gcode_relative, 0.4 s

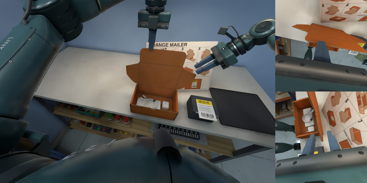R 554 -174 231, 0 64 -77, 100 0 0, 34. L 553 52 315, 0 0 -100, -1 -100 0, 0. Base. Camera 107 17 508, 66 14 -74, 21 -98 0

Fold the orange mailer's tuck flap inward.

T2 G91 G1 X-26.4 Y0.4 Z-8.1 A0.0 B0.0 C0.0 S0.4
